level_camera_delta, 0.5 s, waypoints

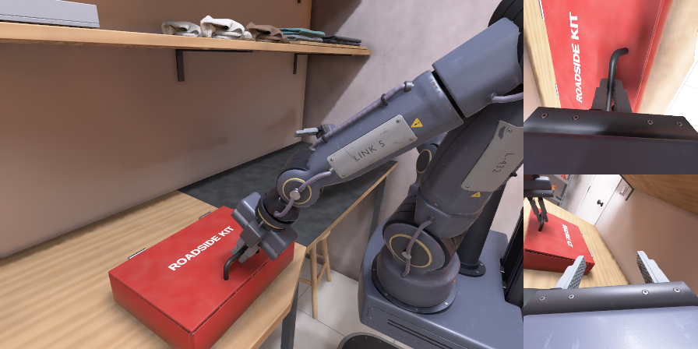R 127 240 807, -90 0 -43, -33 -64 69, 80. L -31 363 482, -44 85 30, 70 53 -48, 10. Base. Camera 471, 1 38 93, 100 -2 0

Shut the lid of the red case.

R499501499 L500502500500500500498 B500500500
